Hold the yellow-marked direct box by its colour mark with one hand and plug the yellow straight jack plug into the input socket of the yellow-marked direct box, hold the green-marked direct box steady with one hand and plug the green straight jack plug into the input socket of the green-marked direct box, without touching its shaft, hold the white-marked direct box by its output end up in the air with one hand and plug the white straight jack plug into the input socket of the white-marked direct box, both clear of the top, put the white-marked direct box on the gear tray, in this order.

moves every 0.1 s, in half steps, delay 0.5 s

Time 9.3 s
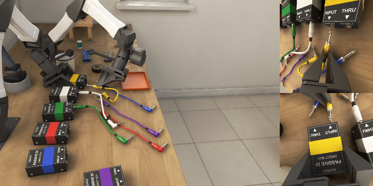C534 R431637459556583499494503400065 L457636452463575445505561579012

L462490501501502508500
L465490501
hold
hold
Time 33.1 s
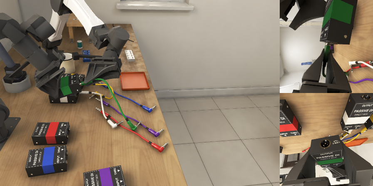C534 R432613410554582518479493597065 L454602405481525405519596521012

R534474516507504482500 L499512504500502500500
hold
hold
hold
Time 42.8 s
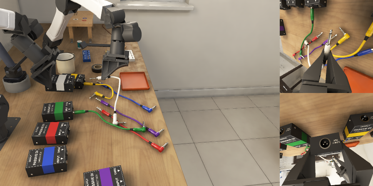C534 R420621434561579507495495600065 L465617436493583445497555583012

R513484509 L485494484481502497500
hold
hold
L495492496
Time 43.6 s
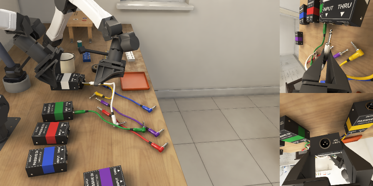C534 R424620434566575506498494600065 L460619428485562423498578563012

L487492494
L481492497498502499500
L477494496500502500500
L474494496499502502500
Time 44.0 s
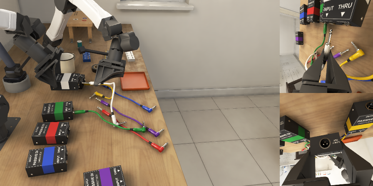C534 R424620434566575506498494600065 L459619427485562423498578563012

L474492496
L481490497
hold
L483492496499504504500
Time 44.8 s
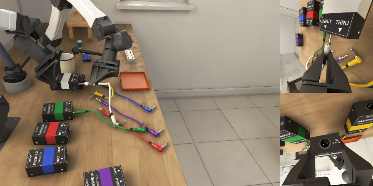C534 R424620434565575506498494600065 L455619427488562423499578563012

R625404508520530435500 L314484503503536561500
R648388504522538423500 L277482507507542575500
R646384503522540423500 L265486511508546579500
L265490511
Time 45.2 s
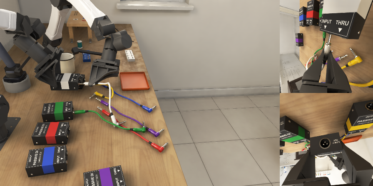C534 R424620434566575506498494600065 L454619427488562423499578563012

R633386502523540425500 L261492515
R625392505525538429500 L267496518514550578500
R593414512522528445500 L324506514513540561500
R552442513515518465500 L394514503510528538500
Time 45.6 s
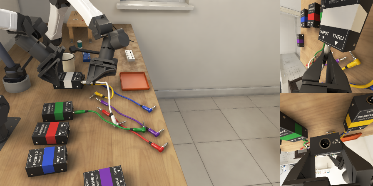C534 R428618434569572506498494600065 L451617426487561421498579561012

R504470514510508488500 L472514499507510514500
R470492513507498504500 L537512500504496493500
R483492517 L526508504502498494500
R507486519507500492500 L502506504502500501500
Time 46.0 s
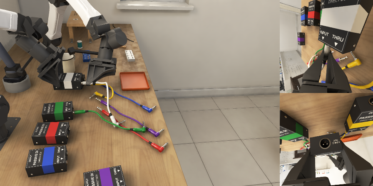C534 R427619434568573506497494600065 L451618426491560421499580561012

R514484520508500491500 L496504505503502503500
R513484519 L498504506
R511484518508500491500 L497504503
hold
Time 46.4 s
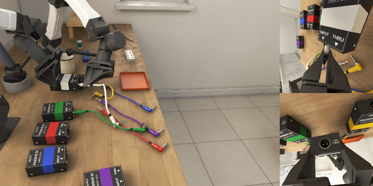C534 R423620433565576505499495600065 L451619425489562422499578562012

hold
L499504502502500501515
hold
hold
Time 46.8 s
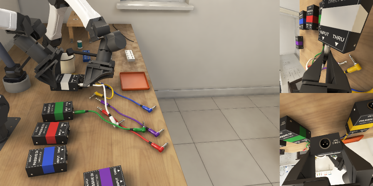C534 R424620433565575505499495600065 L450619425488562422499578563012

hold
L499502504
L499492513
L499482526
L505462549501500498500
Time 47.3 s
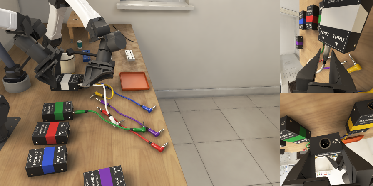C534 R424620433565575505499495600065 L450620425488562422499578563027

R511480515 L508450570505500497500
R515462513509500484500 L502454592514500496500
R519440511510500477500 L493470603521500497500
R525410511512498468500 L489480604527498497500
R531386511512494462500 L485484603528498495500
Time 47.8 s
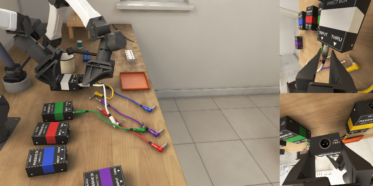C534 R424620433565575505499495600065 L450618429488563423498577563027

R541370517513488461500 L483488605528498495500
R554368523514480462500 L483490607527498497500
R564394530514470472500 L485492609528498498500
R575422533512464484500 L486492604527498497500
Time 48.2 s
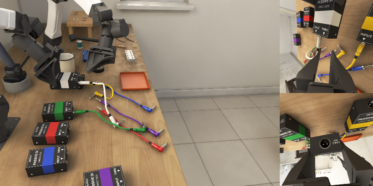C534 R424616434569572507497494600065 L450611447489571430500570571027

R582444537509460487500 L487492585521498497500
R583452538510460485500 L491494559515498498500
R588446542513458482500 L495496533
R591436545517458478500
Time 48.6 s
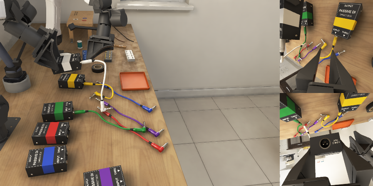C534 R430598436578559519482492598065 L448609467492583445500555583027

R591434547518458476500
R591432550518456473500
R593434552515456473500
R594434550515456473500
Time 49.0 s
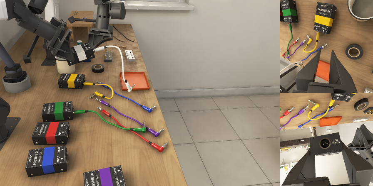C534 R442594442569560541453493588065 L446608482494590456500544590027

R597436550514456475500
R598440548513454476500
R598446548510452479500
R596452549509452481500
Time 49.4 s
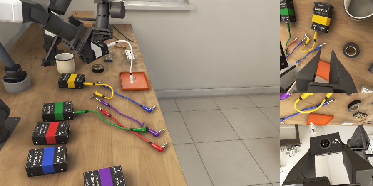C534 R455594447554558561428494570065 L446608482494590456500544590027

R594462550509452481500
R593474552507452482500
R590500552506456484500
R583524551503460484500
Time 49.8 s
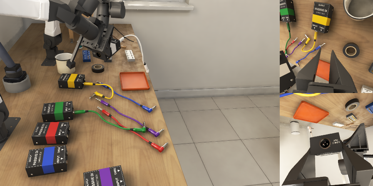C534 R469594454534558574411495545065 L446608482494590456500544590027

R565548544499468486500
R548558539495476488500
R536554526494484489500
R529540525495488490500
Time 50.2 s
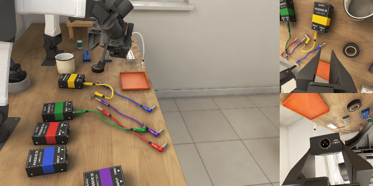C534 R482595460514559579402497520065 L446608482494590456500544590027

R520520526501490490500
R515502526505492491500
R510480525
R512468523
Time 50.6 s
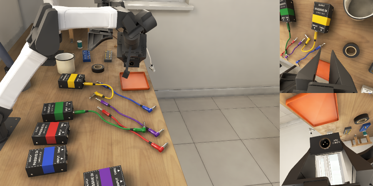C534 R495613466499567574400499499065 L446608482494590456500544590027

hold
hold
hold
hold
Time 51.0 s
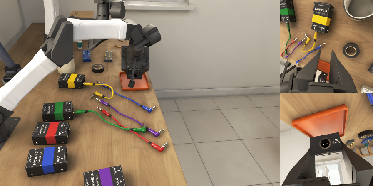C534 R497624466496573568400498496065 L446608482494590456500544590027

hold
hold
hold
hold
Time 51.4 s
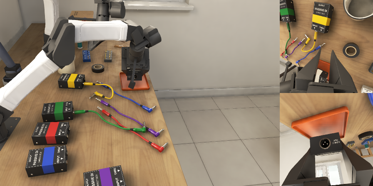C534 R497625466496574568400498496065 L446608482494590456500544590027

hold
hold
hold
hold
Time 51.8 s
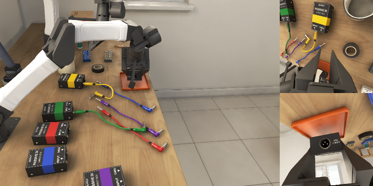C534 R497625466496574568400498496065 L446608482494590456500544590027

hold
hold
hold
hold
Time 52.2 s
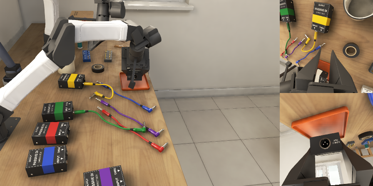C534 R497625466496574568400498496065 L446608482494590456500544590027

hold
hold
hold
hold
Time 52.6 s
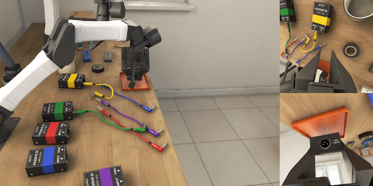C534 R497625466496574568400498496065 L446608482494590456500544590027

hold
hold
hold
hold
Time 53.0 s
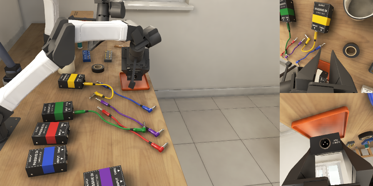C534 R497625466496574568400498496065 L446608482494590456500544590027

hold
hold
R510460525516496488500
R510464525519498487500
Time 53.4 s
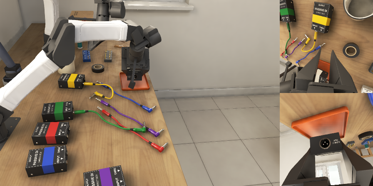C534 R497625466496574568400498496065 L446608482494590456500544590027

R509472523519498490500
R507474525519496490500
R509472526520496489500
R509474523518496489500
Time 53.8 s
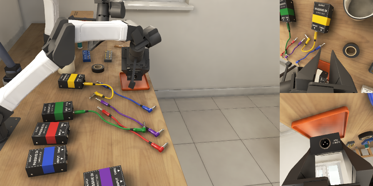C534 R497625466496574568400498496065 L446608482494590456500544590027

R505492512510498495500
R502506501503498500510
R503502503501498498500
R503498503
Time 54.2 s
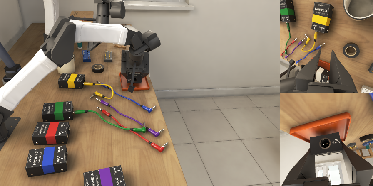C534 R497630466496572569400498497065 L446608482494590456500544590027

hold
R500502500
R500494500
R498480499
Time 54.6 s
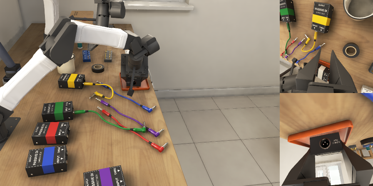C534 R496634466496572569400498497075 L446608482494590456500544590027

R497460500502500501500
R494444500
R488428492
R480422480
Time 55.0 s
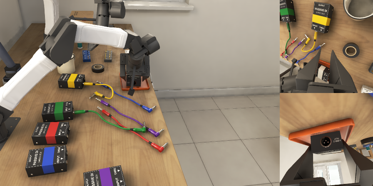C534 R497633467497572570400498497075 L446608482494590456500544590027

R469426478
R467434477
R472452481
R479468487
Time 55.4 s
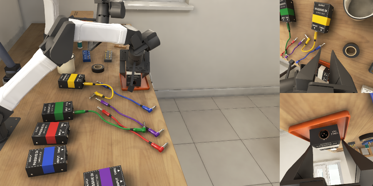C534 R496627467496572570400498497075 L446608482494590456500544590027

R488484492
hold
hold
R496494499
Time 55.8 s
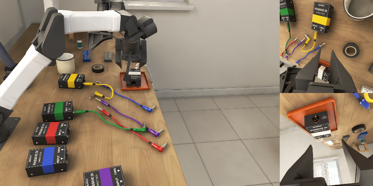C534 R491613463496571570400498497075 L446608482494590456500544590027

hold
hold
hold
hold
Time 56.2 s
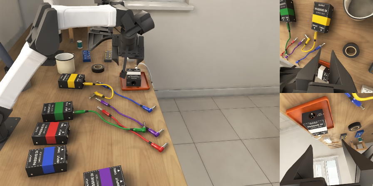C534 R489610461496572570400498497075 L446608482494590456500544590027

hold
hold
hold
hold
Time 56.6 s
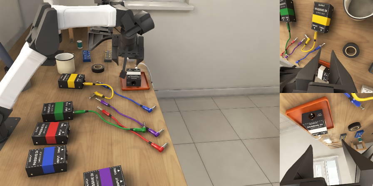C534 R489611462496572570400498497075 L446608482494590456500544590027

hold
hold
hold
hold
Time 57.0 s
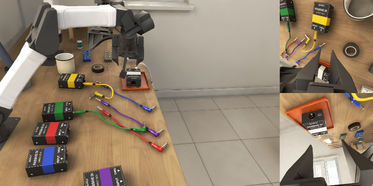C534 R489611462496572570400498497075 L446608482494590456500544590027

done
